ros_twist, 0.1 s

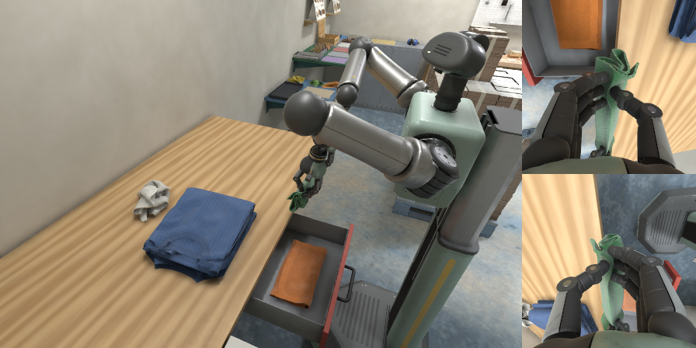R 407 -98 979, 17 -1 -98, -98 -1 -17, 4, tips 0 -8 143, 23 7 145, 0 13 147, -23 8 145. L 404 102 976, 17 0 -99, 99 0 17, 6, tips 0 10 143, 23 -9 145, 0 -13 147, -23 -8 145. Base. Camera 201 986 1635, 33 -76 -55, -91 -42 3

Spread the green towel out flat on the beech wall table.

right_twist: {linear: {x: 0.000, y: 0.000, z: 0.000}, angular: {x: 0.00, y: 0.00, z: 0.00}}
right_gripper: {position: 0.000}
right_thumb: {thumb_x: 0.000, thumb_y: 0.000, thumb_z: 0.000}
right_index: {index_x: 0.000, index_y: 0.000, index_z: 0.000}
right_middle: {middle_x: 0.000, middle_y: 0.000, middle_z: 0.000}
right_ring: {ring_x: 0.000, ring_y: 0.000, ring_z: 0.000}
left_twist: {linear: {x: 0.000, y: 0.000, z: 0.000}, angular: {x: 0.00, y: 0.00, z: 0.00}}
left_gripper: {position: 0.000}
left_thumb: {thumb_x: 0.000, thumb_y: 0.000, thumb_z: 0.000}
left_index: {index_x: 0.000, index_y: 0.000, index_z: 0.000}
left_middle: {middle_x: 0.000, middle_y: 0.000, middle_z: 0.000}
left_ring: {ring_x: 0.000, ring_y: 0.000, ring_z: 0.000}
cmd_vel: {linear: {x: -0.017, y: 0.303}, angular: {z: -0.02}}
